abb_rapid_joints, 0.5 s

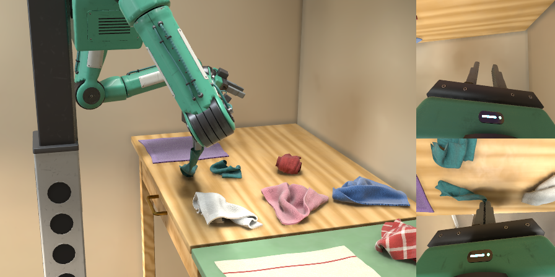R joints 25 24 -78 117 30 -99 73, 293 -35 273, -1 -2 -100, 16 -99 2, 2. L joints -14 0 10 115 19 -41 147, 541 305 349, 88 -4 -46, 17 96 23, 30. Torso joints 885. Base. Camera -137 -1748 846, 25 92 -30, 97 -26 0
T_ROB_R: MoveAbsJ [25.4,24.1,-78.4,117.0,30.4,-98.6,73.1], vmax, fine, tool0;
T_ROB_R: g_MoveTo 2.3;
T_ROB_L: MoveAbsJ [-13.9,0.4,9.9,115.0,19.0,-40.6,147.1], vmax, fine, tool0;
T_ROB_L: g_MoveTo 30.4;
Set_torso [885.0];
Set_base [0.0,0.0,0.0];

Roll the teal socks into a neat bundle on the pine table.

T_ROB_R: MoveAbsJ [23.2,29.5,-78.3,116.2,29.1,-92.7,70.9], vmax, fine, tool0;
T_ROB_R: g_MoveTo 3.1;
T_ROB_L: MoveAbsJ [-13.9,0.3,9.9,115.0,18.9,-40.6,147.1], vmax, fine, tool0;
Set_base [0.0,-0.1,0.0];
